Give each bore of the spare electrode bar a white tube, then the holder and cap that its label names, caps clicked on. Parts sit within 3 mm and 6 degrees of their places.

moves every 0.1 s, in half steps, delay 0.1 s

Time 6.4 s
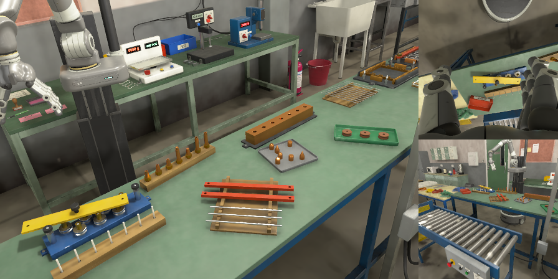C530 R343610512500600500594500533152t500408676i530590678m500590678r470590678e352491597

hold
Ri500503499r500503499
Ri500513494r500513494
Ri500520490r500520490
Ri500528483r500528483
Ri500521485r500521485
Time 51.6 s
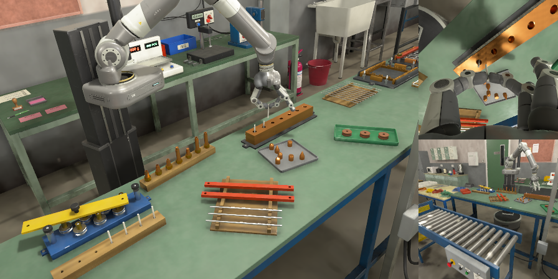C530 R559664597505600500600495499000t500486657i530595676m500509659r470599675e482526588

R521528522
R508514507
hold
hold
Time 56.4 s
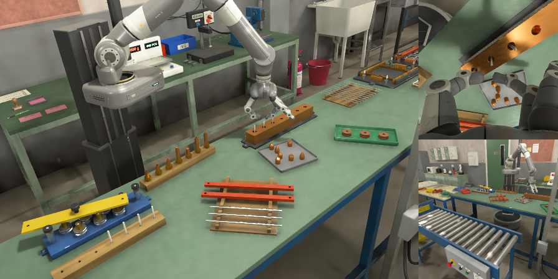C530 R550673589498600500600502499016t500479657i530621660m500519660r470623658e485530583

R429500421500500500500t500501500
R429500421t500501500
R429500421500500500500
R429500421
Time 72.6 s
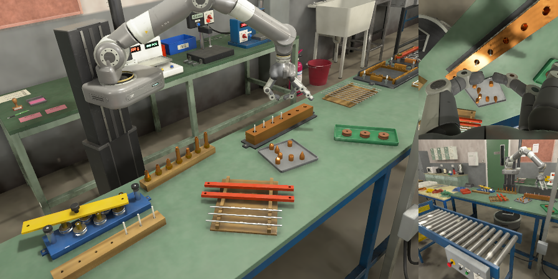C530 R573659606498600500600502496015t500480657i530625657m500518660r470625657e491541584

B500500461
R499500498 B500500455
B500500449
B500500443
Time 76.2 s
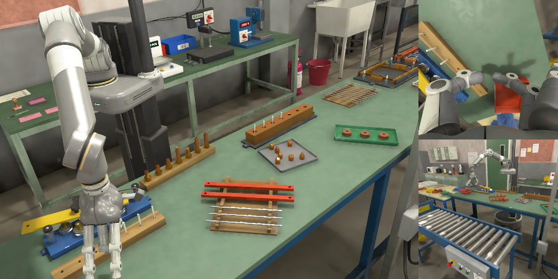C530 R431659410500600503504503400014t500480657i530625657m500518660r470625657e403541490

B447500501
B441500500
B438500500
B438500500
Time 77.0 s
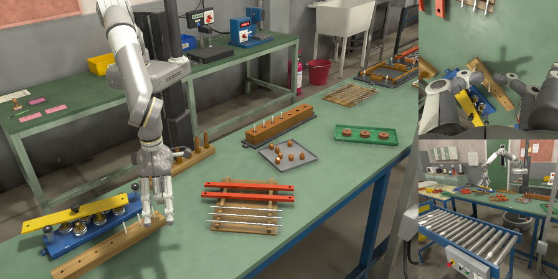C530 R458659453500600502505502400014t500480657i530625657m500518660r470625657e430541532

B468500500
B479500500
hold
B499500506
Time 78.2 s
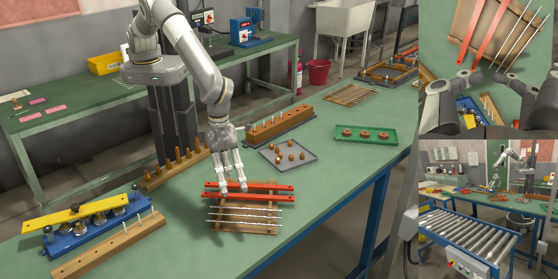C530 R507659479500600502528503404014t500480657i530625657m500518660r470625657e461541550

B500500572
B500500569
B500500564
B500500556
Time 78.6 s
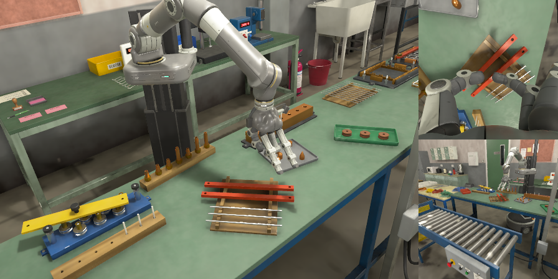C530 R542659501499600502549503413014t500480657i530625657m500518660r470625657e481541560

B500500546
R498500497 B500500534
B500500522
R496500498 B500500509
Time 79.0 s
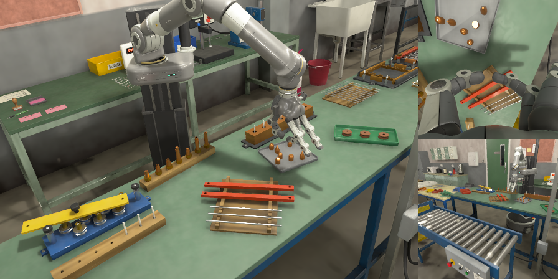C530 R562659519498600502562502421014t500480657i530625657m500518660r470625657e493541568

R495498496500502500500
hold
R500500500
hold
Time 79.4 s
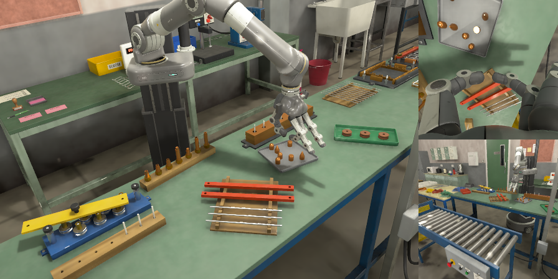C530 R563659521498600502562502422014t500480657i530625657m500518660r470625657e494541569

hold
hold
R484502492
R464504482
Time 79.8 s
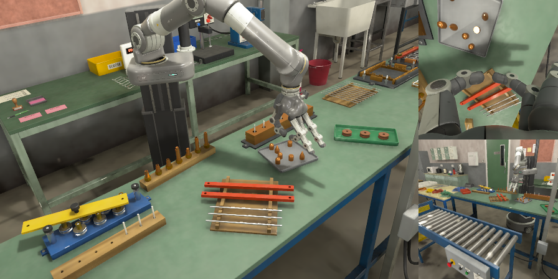C530 R563659521498600502562502422014t500480657i530625657m500518660r470625657e494541569

R439504468
R421506457
R412508451499500498500
R407510452
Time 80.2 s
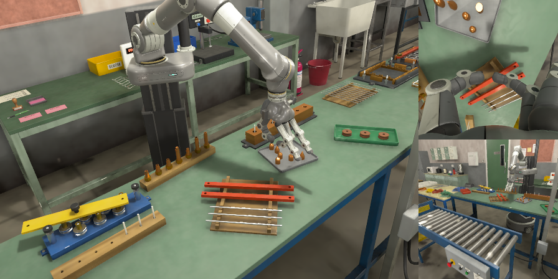C530 R548661513499600501562502422014t500480657i530625657m500518660r470625657e487537565

R407508452
R407510452499500498500
R409510451
R407508452
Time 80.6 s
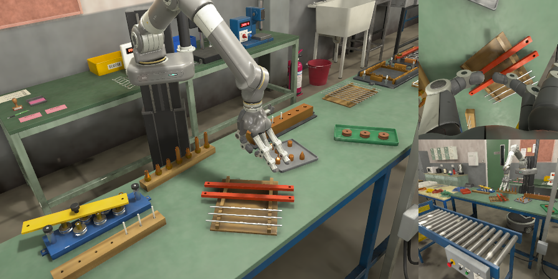C530 R530663503500600500562501422014t500480657i530625657m500518660r470625657e476533560

R407510452498500501500
R408510449497498500500
R409510451
R409510451499500498500
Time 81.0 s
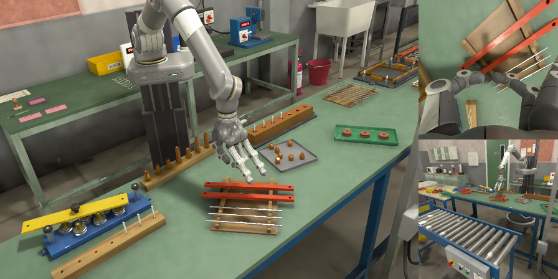C530 R507665491500600499563499422014t500480657i530625657m500518660r470625657e465532554

R407510452
R407510452499500498500
R407510452
R409510451497500500500
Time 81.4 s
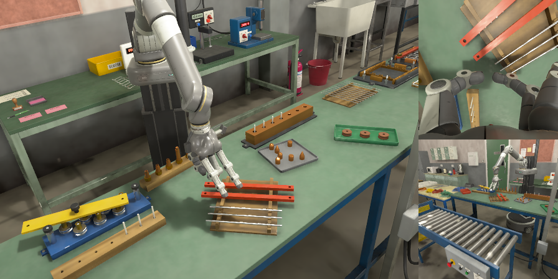C530 R486667480502600499563498422014t500480657i530625657m500518660r470625657e453533549

R409510451497500500500
R409512451
R406512450499500498500
R407512452
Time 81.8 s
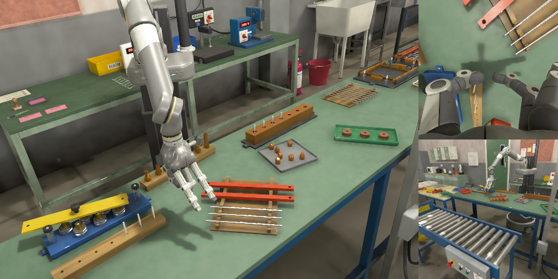C530 R465670469502600498563497423014t500480657i530625657m500518660r470625657e442537544

R407512452497500500500
R409512451497500500500
R409512451497500500500
R410514452
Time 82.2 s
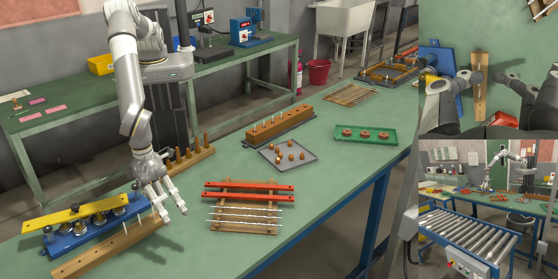C530 R447672460503600497563495423014t500480657i530625657m500518660r470625657e430544540

R414514454
R422514458499500498500
R442512468
R463510480
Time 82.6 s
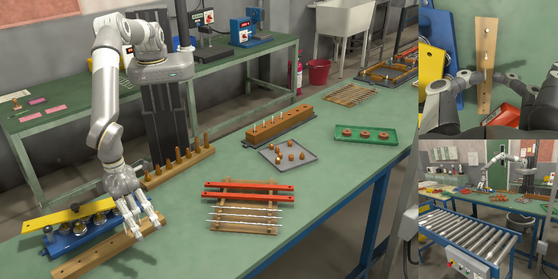C530 R426676449504600496563494423014t500480657i530625657m500518660r470625657e421555536

R484506492
R496502498
R500500500498500501500
hold
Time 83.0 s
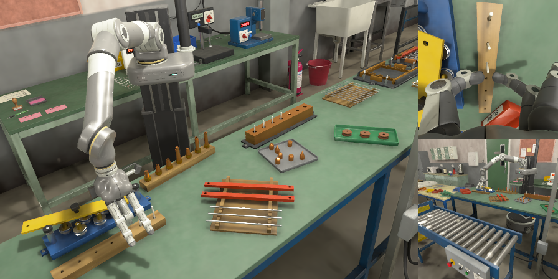C530 R423677447504600496564494423014t500480657i530625657m500518660r470625657e418559536

hold
R502512499
R503526498
R502532499
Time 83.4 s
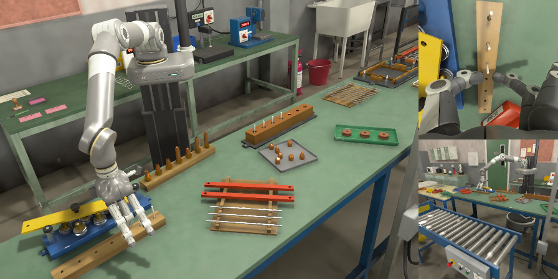C530 R423679447504600496564494423014t500480657i530625657m500518660r470625657e418560535

R500528500t500504500m500496500
R500516500m500495500
R500508500t500504500m500495500
R500502500t500504500m500495500
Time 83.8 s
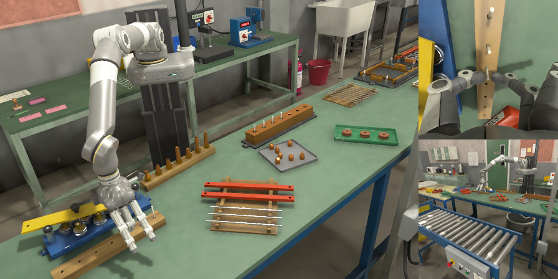C530 R423684446504600496564494423008t500483657i530625657m500514660r470625657e419564534

Rm500495500
Rt500503500m500495500
Rt500499500m500499499
Rt500502498i500498502m500496496r500496503
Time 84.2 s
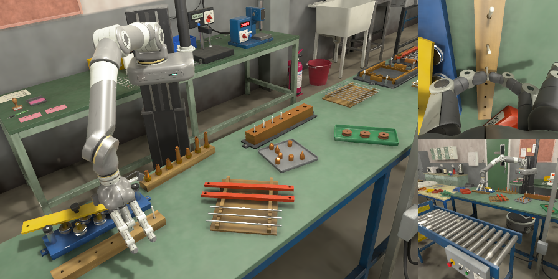C530 R423684446504600495564494423002t500485658i530625657m500510661r470625657e419564534

Rt500504497i500493506m500492495r500493506
R498498501t500505497i500491508m500492495r500493506
R500492500t500505498i500491507m500492496r500492506
R500486500i500492506r500492506
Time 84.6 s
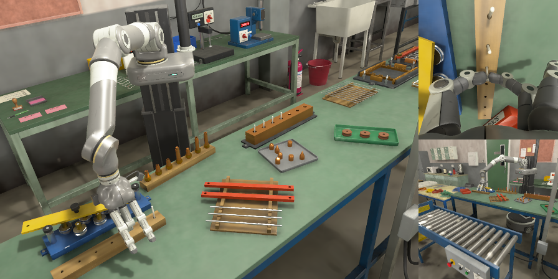C530 R423684446504600495564494423000t500486657i530618663m500509659r470618663e419564534

R500484500i500493505r500492506
R500482500t500505498m500492496r500492505
R500480500r500492505
R500480500i500501499r500492504
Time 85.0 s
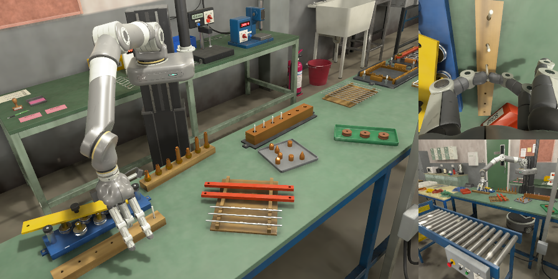C530 R423681446504600495564494423000t500486657i530607671m500509659r470609669e419562535

R500482500r500492504
R500482500r500493504
R500482500r500493503
R498482501
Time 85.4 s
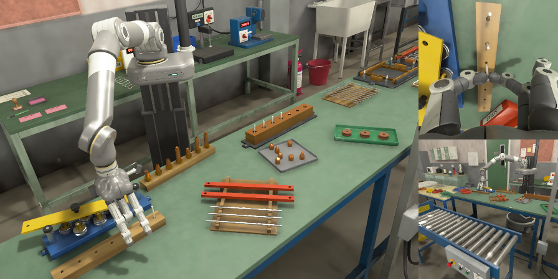C530 R423676446504600495564494423000t500486657i530603673m500509659r470599675e419559536

R498482501
R500480500
R503476500
R508470507
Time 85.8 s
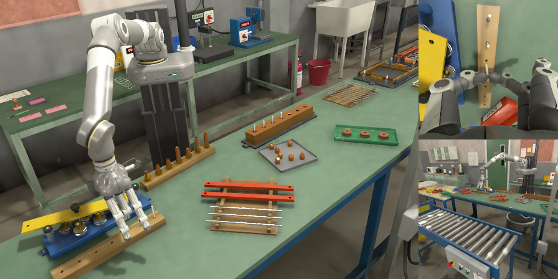C530 R423672447504600495563494423000t500486657i530603673m500509659r470595676e419556536

R525462527
R543454548
R559456563
R569464573
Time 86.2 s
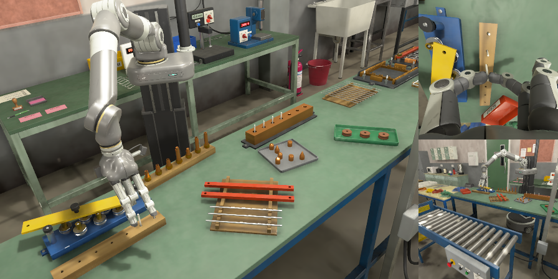C530 R430663454504600495563494423000t500486657i530603673m500509659r470595676e421544540

R571474577
R573478578
R573482578
R573484578
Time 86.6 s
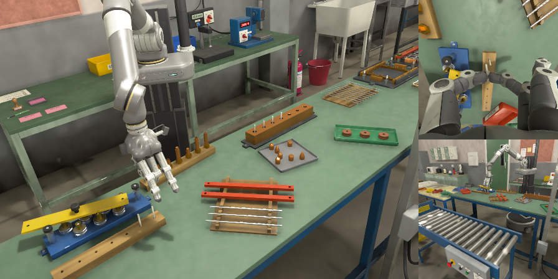C530 R446657471504600495563493423000t500486657i530603673m500509659r470595676e427528549

R573488578
R573490578
R574490580
R573492578
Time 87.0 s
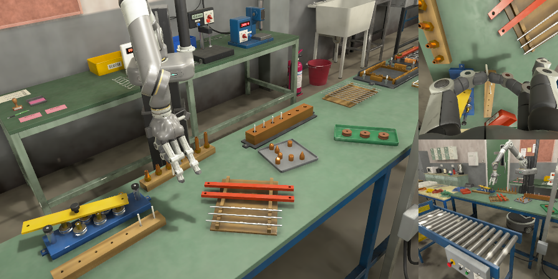C530 R462654489504600495563494423000t500486657i530603673m500509659r470595676e436517558

R573494578
R573494578
R574494580
R574496580
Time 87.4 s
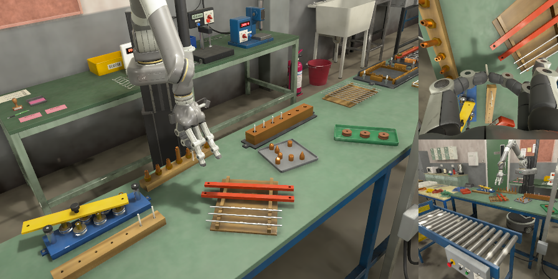C530 R479653506504600495563494423000t500486657i530603673m500509659r470595676e444510566

R573498578
R573498578
R573500578
R573500578
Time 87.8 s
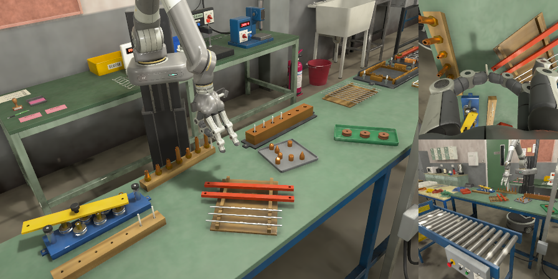C530 R496652524504600495563494423000t500486657i530603673m500509659r470595676e454506574

R573500578
R573500578
R573500578
R574502580
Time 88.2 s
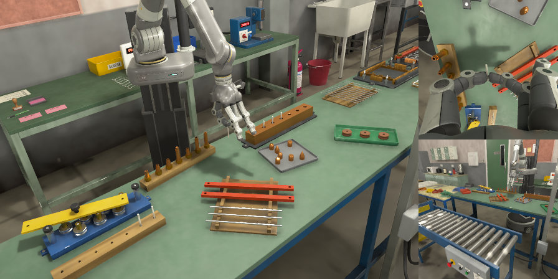C530 R512653541504600495563494423000t500486657i530603673m500509659r470595676e463505582

R574504580
R573504578
R573504578
R573506578e540510527
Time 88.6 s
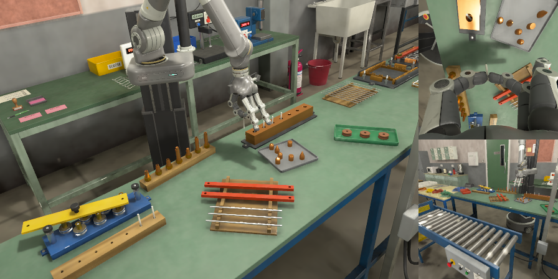C530 R527653557503600495563494423000t500486657i530603673m500509659r470595676e473505590

R573508578
R573508578
R574508580
R571508579
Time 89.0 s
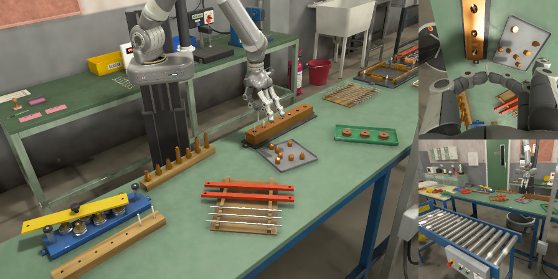C530 R545655577503600495563494423000t500486657i530603673m500509659r470595676e483508597

R571510577
R571512577
R573514578
R573516578
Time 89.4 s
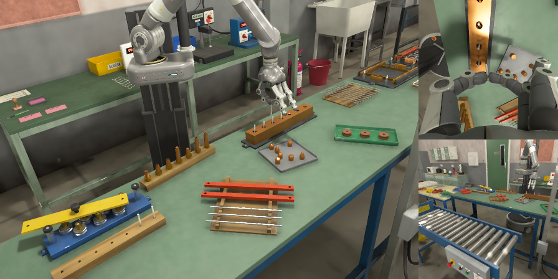C530 R562658594503600495563494423000t500486657i530603673m500509659r470595676e494513605

R570518578
R569522576
R565528571
R559532563
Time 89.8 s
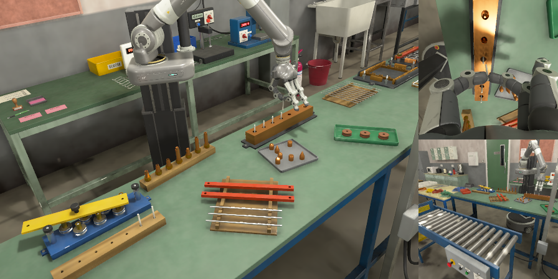C530 R578662611503600495563495423000t500486657i530603673m500509659r470595676e505522614

R541532542
R519528523
R506516508
hold
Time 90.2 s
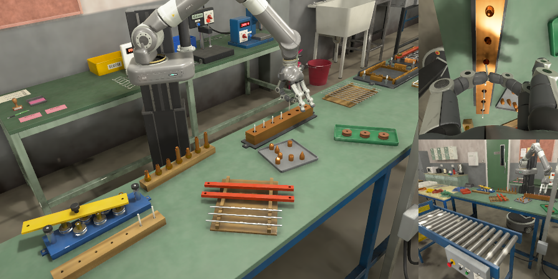C530 R586669620503600495564494423000t500486657i530603673m500509659r470595676e512531620

hold
hold
R500500500
R500502500
R500510500499500498500
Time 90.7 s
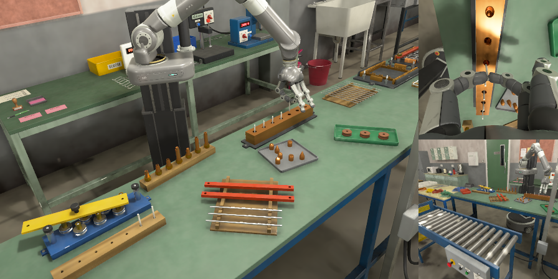C530 R586669619504600496564494423000t500486657i530603673m500509659r470595676e512531620

R500522500499500496500
R498534501
R497540500
R499536498
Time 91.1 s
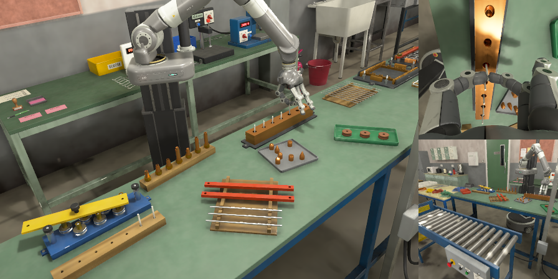C530 R586674620506600495563493423000t500486657i530603673m500509659r470595676e514534620

R500528500t500505497m500492497
R500520500
R500516500
hold
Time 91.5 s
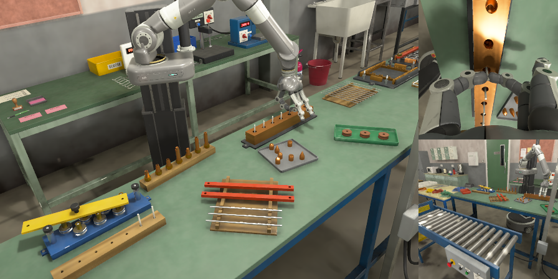C530 R586681619505600495563493423000t500486657i530603673m500509660r470595676e516538620

R498504501t500504498i500504498m500494497
Rt500501499i500501499m500498499
R500498500t500499500i500499500m500501500
R500494500t500498500i500499501m500502500
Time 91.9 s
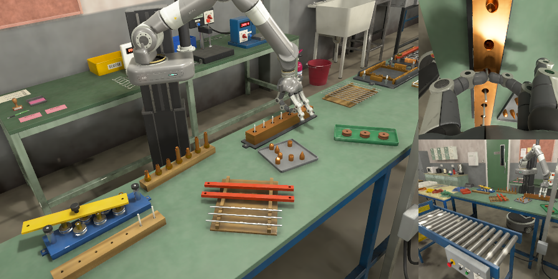C530 R586682619506600495563493423000t500486657i530604673m500510660r470595676e516539620

R500486500t500497500i500496502m500503500
R500470500502500503500t500496500m500503500
R500462500505500506500t500504501i500518487m500495500r500530481
R495470504509500508500i500525482m500495500
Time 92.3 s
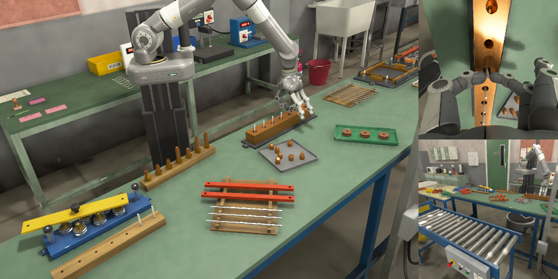C530 R586678620505600496564494423006t500483657i530600675m500513660r470595676e515537619

R492484509510500510500m500495500
R493496508506500508500t500505500m500497500
R497504502502500503500t500500499m500498499
R500512500t500502498i500499501m500494497r500497502
